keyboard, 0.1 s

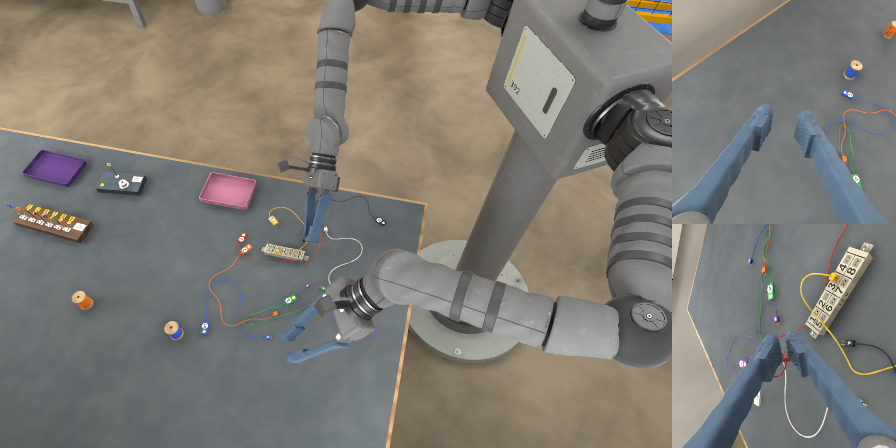R -76 946 581, -17 62 -77, -44 65 62, 6. L -92 830 278, -73 64 -24, -32 0 95, 25. Camera 1016, -1 84 55, 100 2 0

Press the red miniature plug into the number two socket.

R> a2 w1 e2 l3 x2
